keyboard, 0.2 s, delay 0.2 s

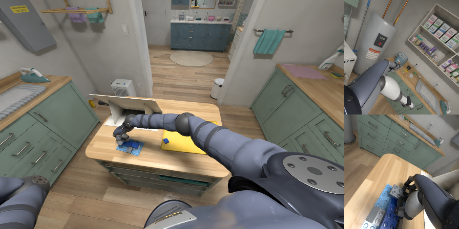R -321 665 382, -2 99 -11, -96 2 29, 16, tips 18 25 106, 18 67 107, 6 45 63, -10 43 56, -22 42 51. L -657 136 41, -66 29 69, 71 -4 70, 96, tips 15 12 123, 21 -106 124, 4 -106 125, -13 -107 122, -28 -104 102. Base. Head -23 47. Camera 706, 0 74 68, 100 0 0

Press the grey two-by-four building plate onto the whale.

R> r5 z9 thumb -2 -4 0 index 0 4 0 middle 0 -1 3 ring 0 -1 2 little 0 0 1
